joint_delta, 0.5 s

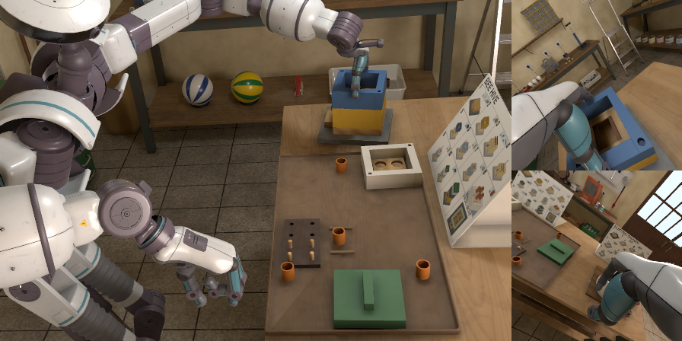R joints 88 122 -63 141 81 -53 37, 395 -499 280, -1 0 -100, 99 -13 -1, 21, tips 21 29 153, 23 86 155, 9 55 93. L joints 121 51 -110 86 61 -89 110, 820 459 171, 1 0 -100, -30 -95 -1, 119, tips 22 28 144, 30 -145 145, 6 -144 147. Torso joints 489. Base. Camera 516 -1236 1054, -3 82 -57, 99 -4 -10

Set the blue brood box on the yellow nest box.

R500500501500501500500499t500500500i500500500m500500500 L500501499501499499501500t498508494i500494493m500492492 B500500500
